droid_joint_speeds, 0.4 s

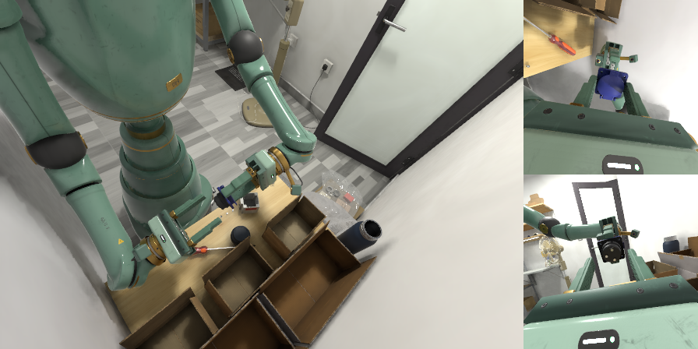R joints 4 4 24 64 154 -121 110, 382 -211 947, 41 84 35, 90 -44 -1, 60. L joints 45 -13 -36 38 116 -97 21, 409 -160 967, -41 -85 -34, -15 -30 94, 49. Torso joints 446. Base. Camera 504 -407 1461, -9 57 -82, 88 43 20

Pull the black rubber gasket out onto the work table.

[0.03, -0.11, -0.03, 0.10, -0.17, 0.16, -0.04, 0.59, 0.00, 0.00, 0.00, 0.00, 0.00, 0.00, 0.00, 0.65, 0.000, 0.000, 0.000, 0.000]
